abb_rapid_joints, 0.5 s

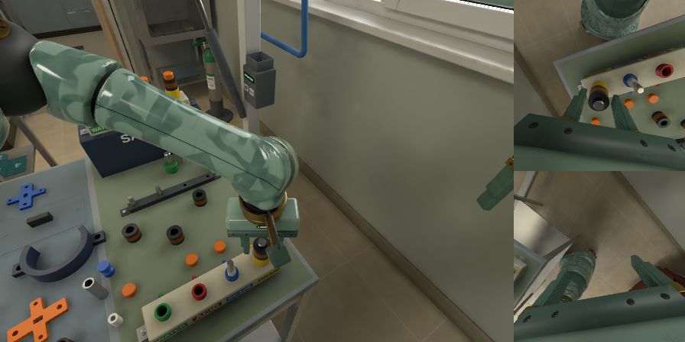R joints 98 74 -75 115 145 -131 90, 405 -369 1079, 0 0 -100, -1 -100 0, 110. L joints 111 12 -115 111 116 -76 121, 381 18 934, 0 0 -100, -8 100 0, 45. Torso joints 326. Base. Head 5 45. Camera 152 7 1364, 70 6 -71, 9 -100 0
T_ROB_R: MoveAbsJ [98.4,74.1,-75.4,115.3,144.8,-131.0,90.0], vmax, fine, tool0;
T_ROB_R: g_MoveTo 110.0;
T_ROB_L: MoveAbsJ [110.7,12.0,-115.5,110.6,116.1,-76.0,120.5], vmax, fine, tool0;
T_ROB_L: g_MoveTo 45.4;
Set_torso [325.9];
Set_base [0.0,0.0,0.0];
Set_head [5.0,45.0];

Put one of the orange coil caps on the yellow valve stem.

T_ROB_R: MoveAbsJ [98.4,74.2,-75.4,115.2,144.7,-131.0,90.0], vmax, fine, tool0;
T_ROB_L: MoveAbsJ [113.9,13.0,-116.2,100.9,124.6,-77.8,125.2], vmax, fine, tool0;
T_ROB_L: g_MoveTo 38.4;
